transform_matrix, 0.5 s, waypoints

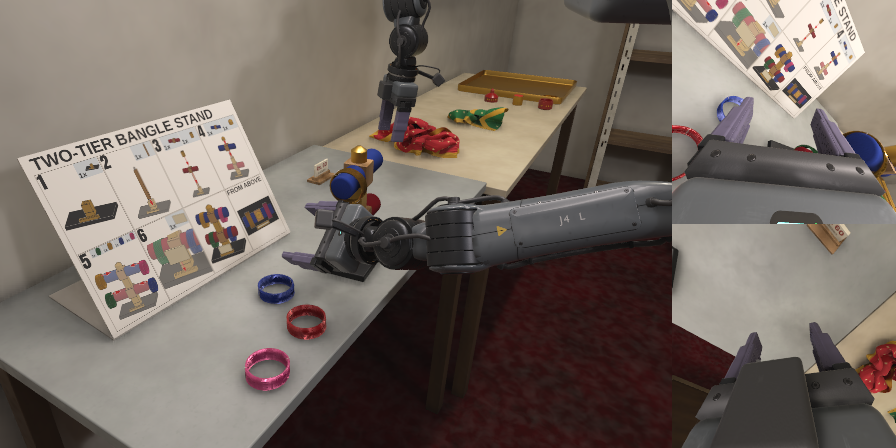R 402 -200 157, 13 2 -99, 49 -87 5, 70. L 487 276 122, 83 -48 -29, -23 -76 61, 82. Base. Camera 285 983 532, 18 -86 -47, -98 -21 1
right matrix: 0.860 0.495 0.127 0.402 0.497 -0.868 0.016 -0.200 0.118 0.049 -0.992 0.157; gripper: 0.070
left matrix: 0.515 -0.226 0.827 0.487 0.441 -0.757 -0.482 0.276 0.735 0.612 -0.290 0.122; gripper: 0.082
base: 0.000 0.000 0.000

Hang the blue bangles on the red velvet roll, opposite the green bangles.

right matrix: 0.860 0.495 0.127 0.401 0.497 -0.867 0.016 -0.200 0.118 0.049 -0.992 0.157
left matrix: 0.484 -0.097 0.870 0.518 0.015 -0.993 -0.118 0.287 0.875 0.070 -0.479 0.082; gripper: 0.086
